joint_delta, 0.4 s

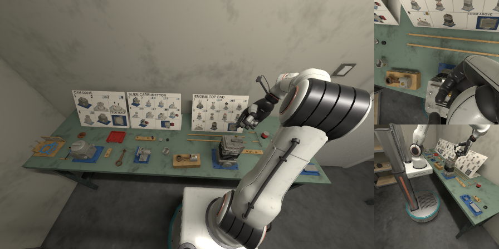R joints 29 23 92 -20 116 -44, 450 -92 1120, -71 60 -37, 50 5 -87, 8, tips 24 45 155, 25 88 156, 9 62 105, -14 57 94, -30 55 84. Torso joints 571. Base. Head 3 49. Camera 19 159 1634, 65 3 -76, 5 -100 0

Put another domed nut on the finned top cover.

R491534452412561885499t500500500i500500500m500500499r500500500l500500500 B500500500
